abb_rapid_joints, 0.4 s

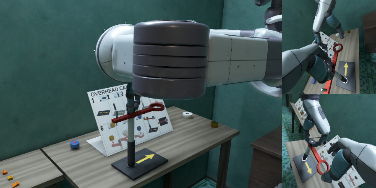R joints 111 21 -84 132 -126 98 -88, 503 118 302, 0 -1 -100, 97 25 0, 84, tips 22 6 154, 34 110 155, 9 111 154. L joints 140 76 -120 126 110 -49 -29, 539 246 276, 0 0 -100, -34 94 0, 24, tips 22 -33 153, 34 -74 154, 9 -80 155. Torso joints 477. Camera 33 1043 627, 48 -82 -31, -86 -51 1
T_ROB_R: MoveAbsJ [110.7,21.4,-84.3,132.3,-125.6,98.2,-88.5], vmax, fine, tool0;
T_ROB_R: g_MoveTo 83.7;
T_ROB_R: Set_thumb [21.5,6.3,153.5];
T_ROB_R: Set_index [33.6,110.2,154.8];
T_ROB_R: Set_middle [8.7,110.5,154.5];
T_ROB_L: MoveAbsJ [139.8,75.6,-120.0,126.0,109.7,-49.1,-28.6], vmax, fine, tool0;
T_ROB_L: g_MoveTo 24.3;
T_ROB_L: Set_thumb [21.8,-32.6,152.6];
T_ROB_L: Set_index [33.7,-74.4,154.4];
T_ROB_L: Set_middle [9.1,-80.3,154.7];
Set_torso [476.5];

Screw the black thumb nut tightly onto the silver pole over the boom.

T_ROB_R: MoveAbsJ [110.0,21.6,-85.1,132.5,-127.0,97.7,-88.2], vmax, fine, tool0;
T_ROB_R: g_MoveTo 84.2;
T_ROB_R: Set_thumb [21.6,5.9,153.5];
T_ROB_R: Set_index [33.6,110.7,154.8];
T_ROB_R: Set_middle [8.7,110.7,154.5];
T_ROB_L: MoveAbsJ [139.7,75.7,-120.0,125.9,109.9,-49.3,-28.9], vmax, fine, tool0;
T_ROB_L: g_MoveTo 9.3;
T_ROB_L: Set_thumb [21.3,-44.7,149.6];
T_ROB_L: Set_index [32.2,-68.0,152.5];
T_ROB_L: Set_middle [8.4,-70.9,151.8];
